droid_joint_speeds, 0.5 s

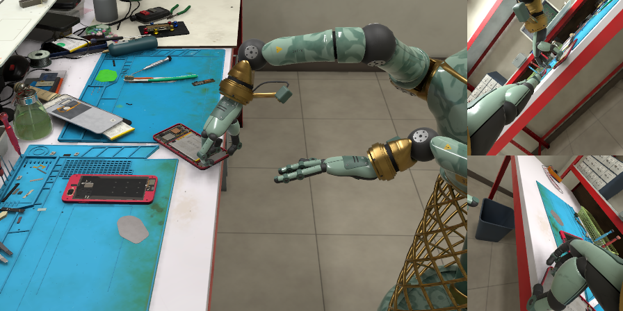R joints 127 -11 -58 74 -100 59 119, 512 -299 772, 0 0 -100, 100 1 0, 23, tips 13 15 91, 13 64 91, 5 36 63. L joints 97 11 88 101 -140 -52 69, 439 -125 743, 32 -29 -90, -67 60 -43, 24, tips 47 -87 62, 22 -121 81, 4 -127 89. Torso joints 403. Camera 1129 410 1401, -56 -62 -55, -73 68 -1

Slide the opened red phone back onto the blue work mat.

[-0.03, 0.01, 0.03, 0.05, 0.05, -0.05, -0.08, 0.72, 0.000, 0.000, 0.000, 0.000, 0.000, 0.000, 0.000, 0.000, 0.000, 0.00, 0.00, 0.00, 0.00, 0.00, 0.00, 0.00, 0.70, 0.000, 0.000, 0.000, 0.000, 0.000, 0.000, 0.000, 0.000, 0.000, 0.000]
